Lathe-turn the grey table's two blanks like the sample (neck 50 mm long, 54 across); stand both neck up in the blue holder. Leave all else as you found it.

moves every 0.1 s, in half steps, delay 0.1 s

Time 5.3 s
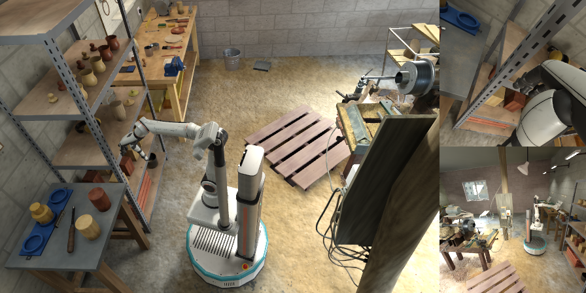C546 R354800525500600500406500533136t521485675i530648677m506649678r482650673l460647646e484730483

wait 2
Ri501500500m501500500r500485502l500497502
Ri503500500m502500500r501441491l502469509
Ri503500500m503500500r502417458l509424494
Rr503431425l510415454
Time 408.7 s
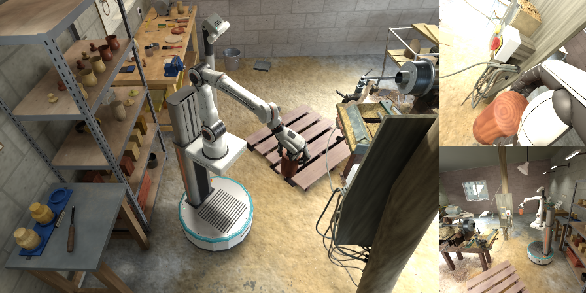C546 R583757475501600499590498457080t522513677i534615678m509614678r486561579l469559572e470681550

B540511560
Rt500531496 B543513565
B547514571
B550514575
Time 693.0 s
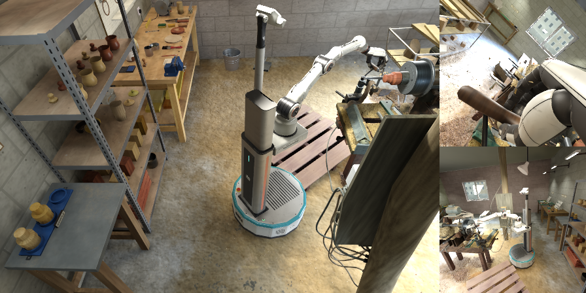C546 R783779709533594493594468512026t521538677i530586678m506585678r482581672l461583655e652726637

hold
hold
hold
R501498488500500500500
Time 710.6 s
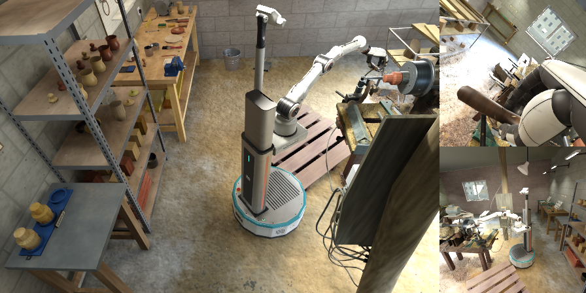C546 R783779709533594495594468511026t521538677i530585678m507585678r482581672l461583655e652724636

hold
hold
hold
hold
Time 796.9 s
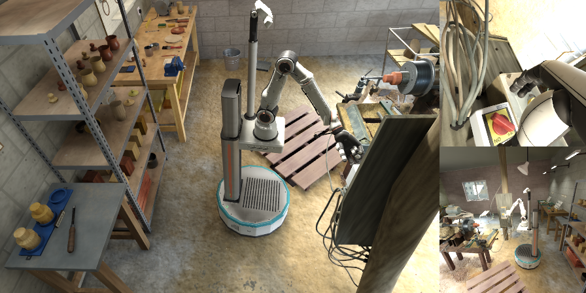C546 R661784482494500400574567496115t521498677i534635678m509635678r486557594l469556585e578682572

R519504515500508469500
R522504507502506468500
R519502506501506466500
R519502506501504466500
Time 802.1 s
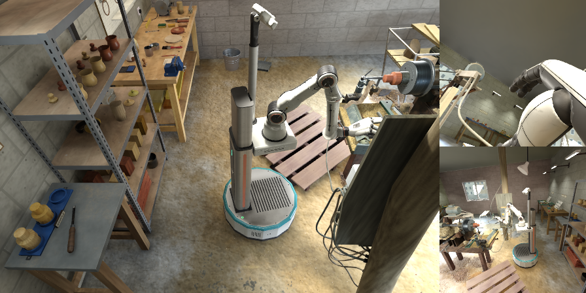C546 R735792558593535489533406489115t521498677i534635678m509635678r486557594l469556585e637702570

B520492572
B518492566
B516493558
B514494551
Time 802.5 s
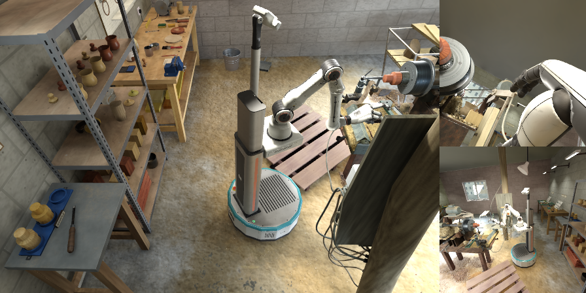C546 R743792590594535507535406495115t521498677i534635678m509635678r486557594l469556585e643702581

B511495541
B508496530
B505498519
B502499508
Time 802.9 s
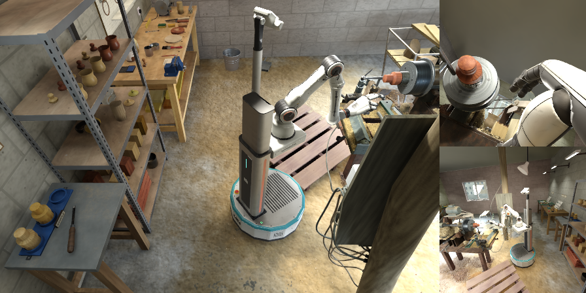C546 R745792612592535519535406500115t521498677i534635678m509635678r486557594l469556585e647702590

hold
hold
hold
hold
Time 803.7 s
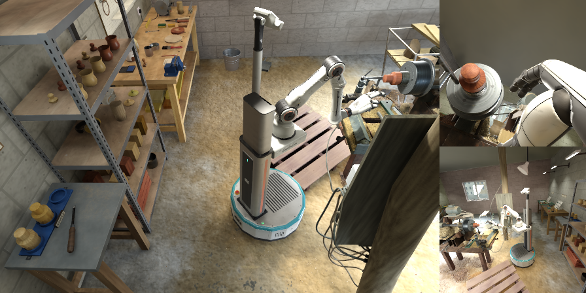C546 R749790617592529526531405495115t521498677i534635678m509635678r486557594l469556585e649704591

R550470519523482484500
R550470519524482481500
R550470519524480481500
R550472519522480482500
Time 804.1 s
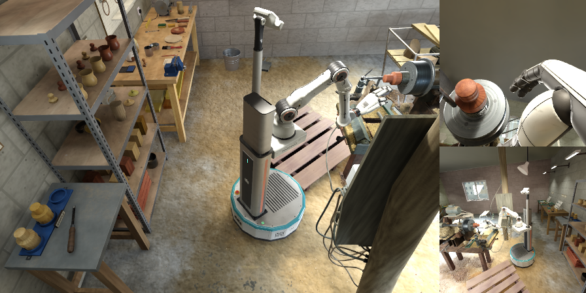C546 R760783622590512543521404482115t521498677i534635678m509635678r486557594l469556585e657712591

R549472518520480481500
R546472519518478478500
R543474519516480478500
R540478518512482480500
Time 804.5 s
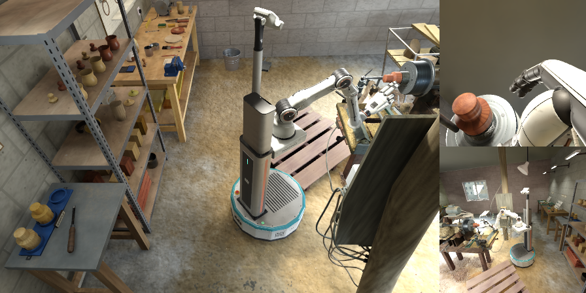C546 R772776628580489558510405469115t521498677i534635678m509635678r486557594l469556585e667727590

R537480515510482479500
R530482511510484479500
R522486509507488483500
R516490505505492488500
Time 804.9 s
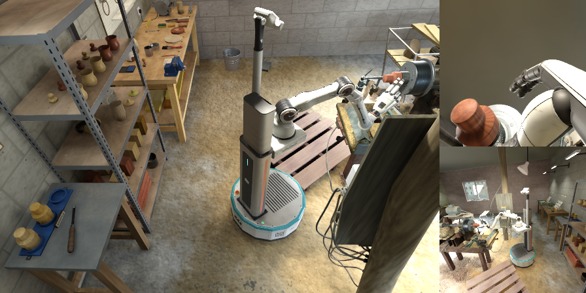C546 R779772631571475566501407464115t521498677i534635678m509635678r486557594l469556585e672737590

R507494501504496494500
R500496500
R497496499500502500500
hold
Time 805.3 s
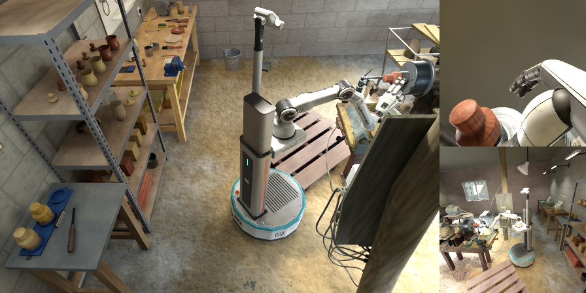C546 R780770632568471568498407462115t521498677i534635678m509635678r486557594l469556585e674743590

hold
hold
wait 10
R514502518
R532504537
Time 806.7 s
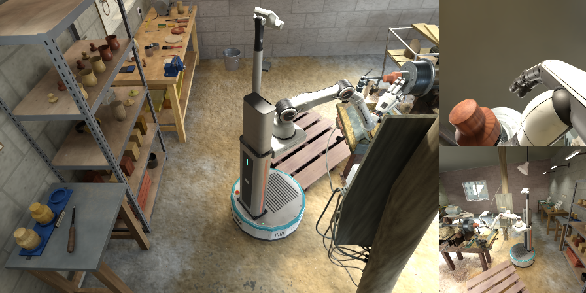C546 R781771632568471568498407463115t521498677i534635678m509635678r486557594l469556585e674743590

R545506553
R549502556
R546494551
R537488542
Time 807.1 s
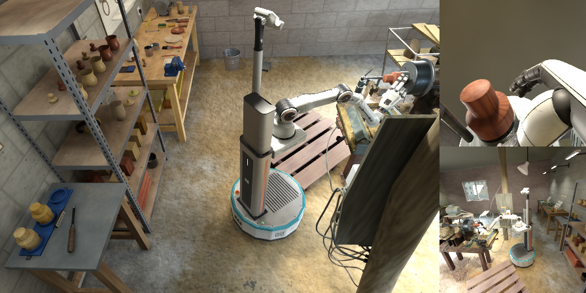C546 R791772643567471568498407462115t521498677i534635678m509635678r486557594l469556585e676753595

R530486532
R522488525
R508492512
hold
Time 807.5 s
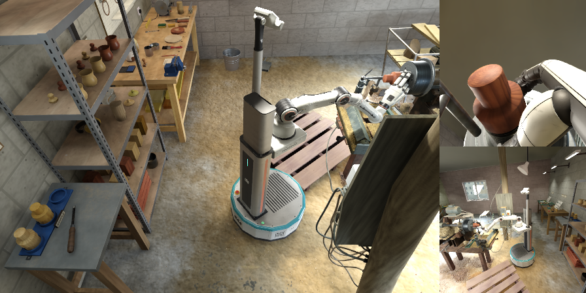C546 R798769650567471568498407462115t521498677i534635678m509635678r486557594l469556585e676760598

R497498499
hold
Rt500502500i500498500m500497500
Rt500504500i500496500m500495500
R500498500t500504500
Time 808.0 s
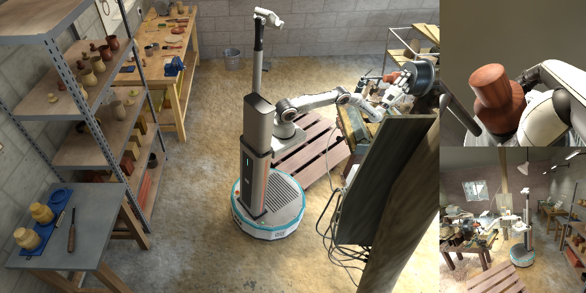C546 R798769650568471568498407463113t521499677i534634678m509633678r486557594l469556585e676760599

Rt500504500i500496500m500495500
Rt500504500i500496500m500495500
Rt500504500i500496500m500495500
Rt500504500i500496500m500495500
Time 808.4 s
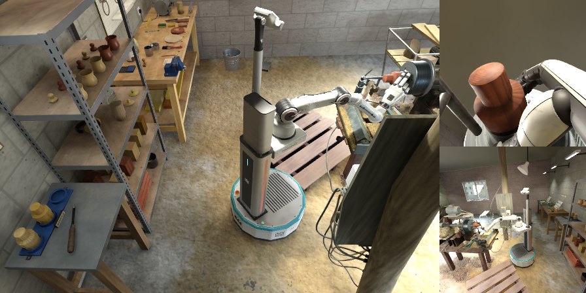C546 R798770650568471568498407463103t521504677i534629678m509627678r486557594l469556585e676760599

Rt500504500i500496500m500495500
Rt500504500i500496500m500495500
Rt500499500i500496500m500495500
Ri500496500m500495500
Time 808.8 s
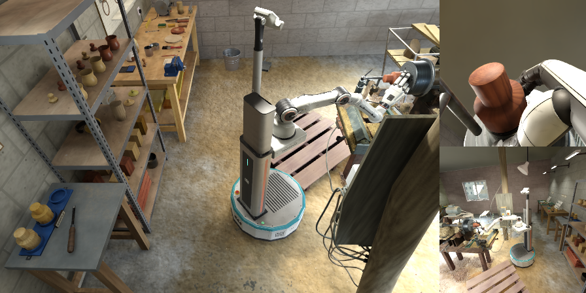C546 R798770650568471568498407463092t521508677i534623678m509620678r486557594l469556585e676760599

Ri500496500m500499500
R497498499498500501500i500496500
R497496499485500501500i500496500m500501500
R496492497470500502500i500496500
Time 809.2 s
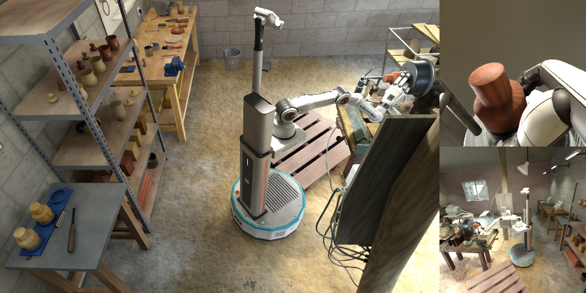C546 R798769650568474569498406467092t521506677i534619678m509620678r486557594l469556585e676758597

R496488497462500501500t500510500m500494499r500500498l501500498
R497490499462500501500t501522499i499491499m500489498r500500496l501500496
R497492499463498503500t501530498i499486499m500486497r500500496
R496490497462498504500m500487498r500500496l501501496
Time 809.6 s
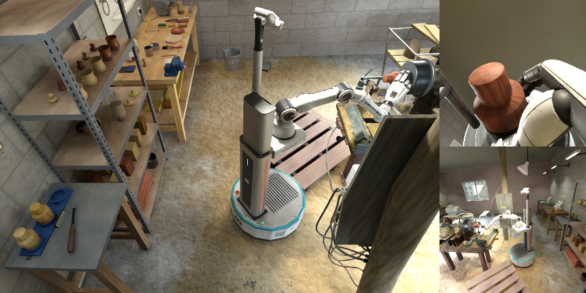C546 R798769650568491572499401489086t523510677i533617678m508617677r486557591l470556582e675749593

R496490497461500502500t499531497i499484499m500484498r500500496l501501496
R495490498461500502500r500500496
R495490498460500505500r499501496l500501497
R495490498460500505500r499501496l500501497
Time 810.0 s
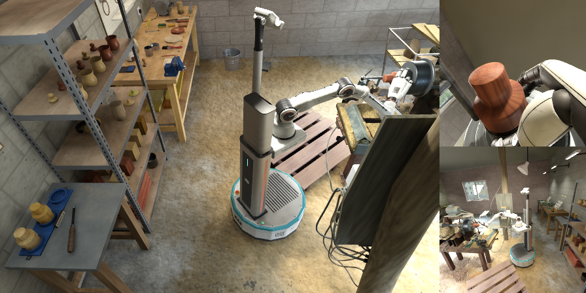C546 R798768650568515572501402519085t523510677i533616678m508617677r486557585l470557577e671734587

R495490498459500503500
R495492498459500503500t499531497r500501496l500501497
R496492500459500503500
R496492500460500505500
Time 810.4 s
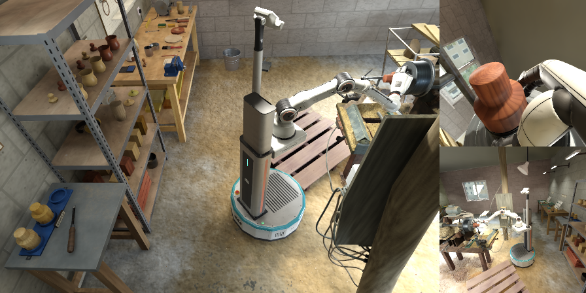C546 R798768651568535565501411546085t523510677i533617678m508617678r486558581l469559573e667725585

R496492500460500505500t498530497r499502499l500501499
R496492500461502502500
R496492500461502502500
R496492500460500505500r500502499
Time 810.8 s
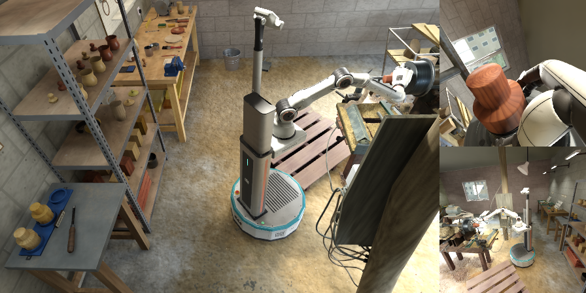C546 R798768651568550555502425566085t523510677i533617678m508617678r485560580l469560573e663719585

R496492500460500505500
R496492500461502502500
R496492500461502502500
R496492500462502504500
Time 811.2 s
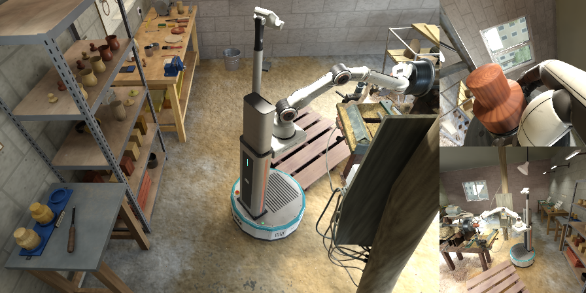C546 R798768652566565537503448586085t522511677i533617678m508617678r486561579l469560572e659713587

R496492500461502502500t497529497
R496492500461502502500
R496492502461502502500
R496492500463502503500
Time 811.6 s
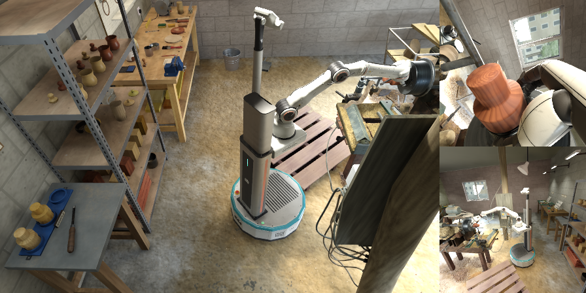C546 R798768652565573520504470595085t522511677i533617678m508618678r486561579l469560572e657712590

R496492497476502501500
hold
hold
R496498497500500500500
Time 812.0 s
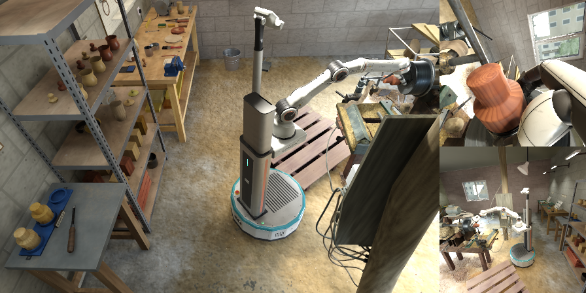C546 R798768652565575510504483598085t522511677i533617678m508618678r486561579l469560572e657712593

hold
hold
hold
R497498499500500500500
hold
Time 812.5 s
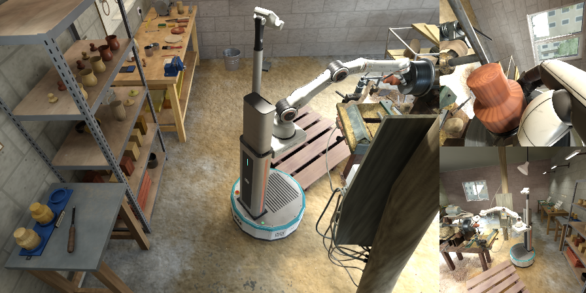C546 R798768652565575510504482598085t521511677i533617678m508618678r486561579l469560572e657712593

hold
hold
R497498499500500500500
hold
hold
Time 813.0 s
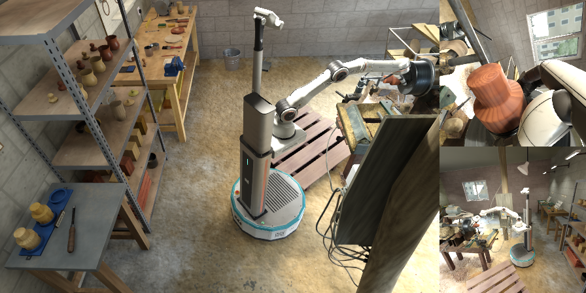C546 R798768652565575511505482598085t521511677i533617678m508618678r486561579l469560572e657712593

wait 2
Rt499516499i500491499m500491498
Rt500501500i500499500m500499500r501500500l499500500
Rt500499500i500501500m500501500
Rt500499500i500501500m500501500
Rt500499500i500502500m500502500r499500500l501500500
Rt500498500i500502500m500502500
Rt500493500i500509500m500510500r499497503l502498503
Rt500490500i500513500m500513500r500498505l501499505
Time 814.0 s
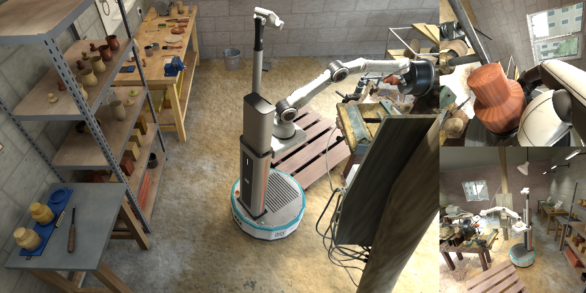C546 R798768652565575511505482598096t521506677i534623678m509623678r486560580l468559573e657712593

Rt500493500r500496507l501499506
Rt500498500m500504500r500498509l500499503
Rl501497505
Rr500501505l501498504
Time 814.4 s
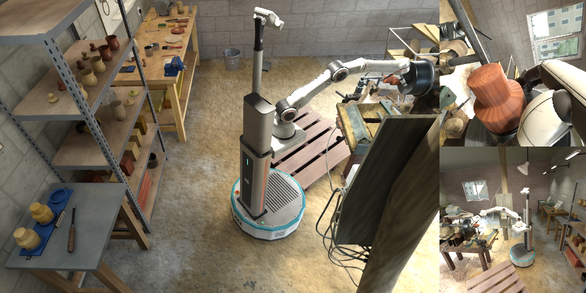C546 R798768652565575511504482598112t521500677i534633678m509633678r486557590l469557579e657712593

Rr500500503l501498504
Rr500500502l501500503
R490492494501502497500
R472482485505504493500
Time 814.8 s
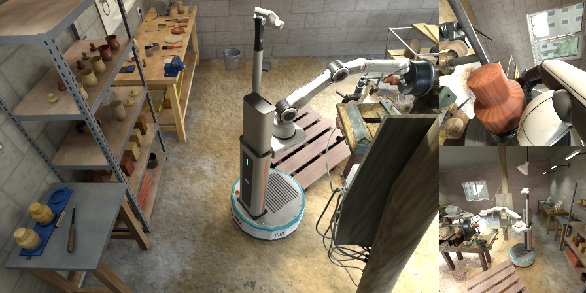C546 R798768652566575510505482598112t521500677i534633678m509633678r486557594l470555584e656711593

R453474479512504489500
R440472474520504486500
R436476472523506484500
R440480474522508482500
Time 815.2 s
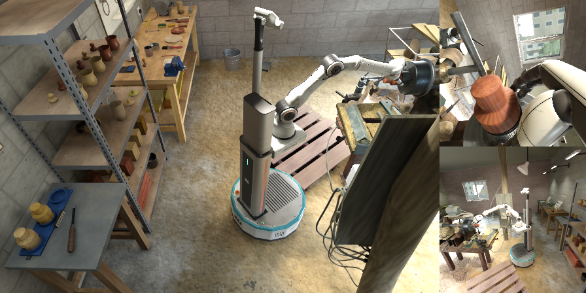C546 R787761647574565517506468595112t521500677i534633678m509633678r486557594l470555584e642697588

R444484482522508482500
R451490487525508483500
R459494490525510483500
R470500495524512481500
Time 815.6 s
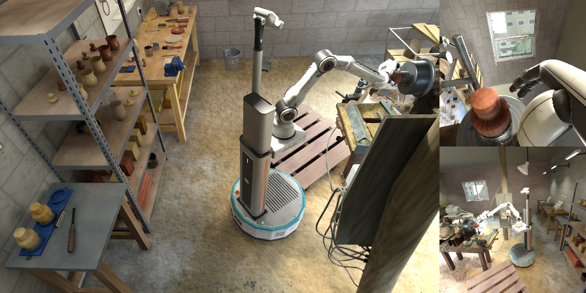C546 R777758644583552522507452588112t521500677i534633678m509633678r486557594l470555584e633692586

R480504501522512482500
R489506501515510490500
hold
hold
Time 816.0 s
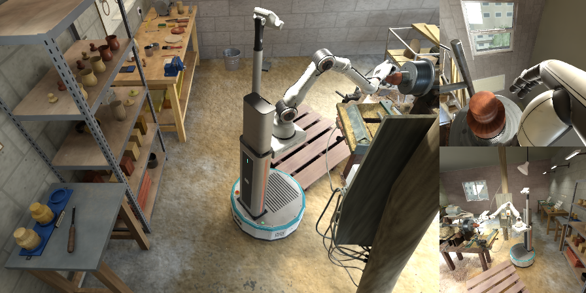C546 R774758644589540521509440580112t521500677i534633678m509633678r486557594l470555584e632691587

hold
R498498501
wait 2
R498498501
hold
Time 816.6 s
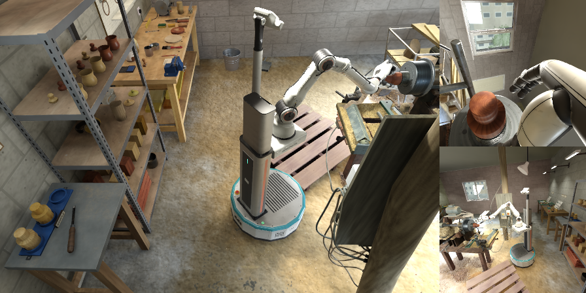C546 R774758644589541521508440580112t521500677i534633678m509633678r486557594l470555584e632691587

hold
hold
R496508506512506492500t500502500i500498500m500497500
R496520513523512484500t500508500i500493500m500492500
R499526516527516482500t500511500i500489500m500488500
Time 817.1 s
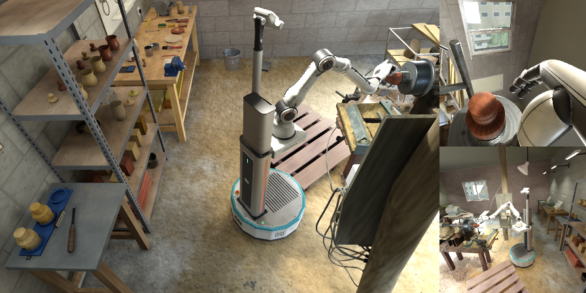C546 R774759645590538521508437577111t521500677i534633678m509633678r486557594l470555584e633691588

R501522515527518482500t500511500i500489500m500488500
R500520513524520481500t500511500i500489500m500490500
R500520513524520481500t500503500i500496500m500495500
R500520513525520483500t500503500i500496500m500497500
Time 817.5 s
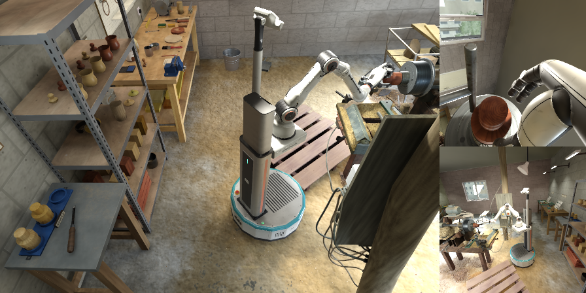C546 R775763648596522515508422563084t521514677i534619678m508618678r486557594l470555584e641698594

R501522515527520482500i500499500
R501518515524520481500t500511499i500494499m500494499r500500498l500500498
R501520515522520482500t500500499i500499500m500499500r500500501l500500501
R502516513521516485500t500499500r500500501l500500501
